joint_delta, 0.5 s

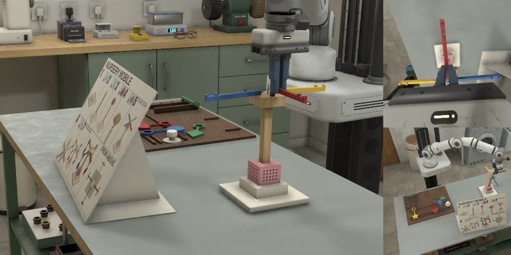R joints -45 54 46 0 80 -40, 570 504 1062, 0 0 -100, 100 -10 0, 7. Torso joints 538. Base. Camera 1359 1547 1338, -47 -84 -27, -87 49 1

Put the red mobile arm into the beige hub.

R500503511500485500493 B500500500
